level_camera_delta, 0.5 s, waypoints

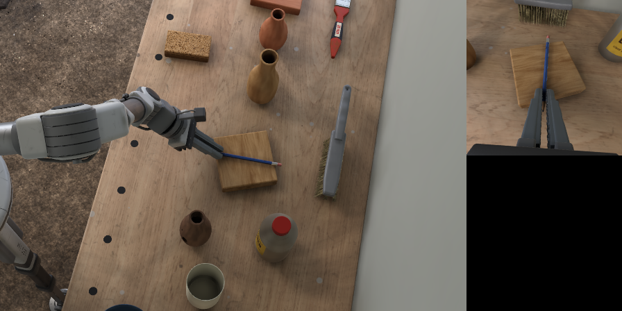R 97 1651 693, 69 72 -11, -15 0 -99, 6. Camera 1698, 8 92 38, 100 -8 0

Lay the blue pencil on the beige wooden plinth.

R500500500500500500540
